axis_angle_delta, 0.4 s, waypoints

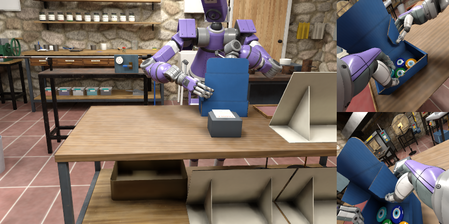R 599 -126 132, 11 92 -37, 99 -12 0, 43, tips 15 11 124, 21 72 124, 4 67 126, -13 69 122. L 477 -24 119, -7 -3 -100, -96 27 5, 31, tips 15 -22 124, 20 -69 125, 4 -68 125, -13 -65 121. Base. Camera 1886 -407 416, -96 6 -29, 6 100 1

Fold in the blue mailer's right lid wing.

right position: -1.0 -1.1 0.1; rotation: 0.00 0.00 -1.00 0.5; gripper: 5.3; thumb: 0.0 -0.5 0.0; index: 0.0 0.3 0.1; middle: 0.0 0.7 -0.1; ring: 0.0 0.6 0.0
left position: 1.2 -0.5 8.6; rotation: -0.46 -0.85 -0.25 26.1; gripper: 5.5; thumb: 0.0 1.1 0.0; index: 0.1 -1.3 0.0; middle: 0.0 -1.4 0.0; ring: 0.1 -1.8 0.0
base: 0.0 0.0 0.0
